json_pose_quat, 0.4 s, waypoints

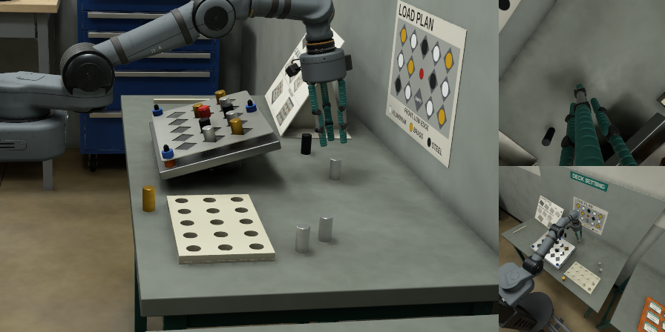R 757 -40 920, 18 -11 -98, -13 -99 9, 38. Base. Camera 224 -1792 1483, 18 93 -33, 98 -18 5
{"arm": {"position": [0.757, -0.040, 0.920], "rotation": [0.050, 0.992, -0.062, 0.093], "gripper": 0.038}, "base": [0.000, 0.000, 0.000]}

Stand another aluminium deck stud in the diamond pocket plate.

{"arm": {"position": [0.766, -0.043, 0.867], "rotation": [0.049, 0.993, -0.062, 0.093]}}
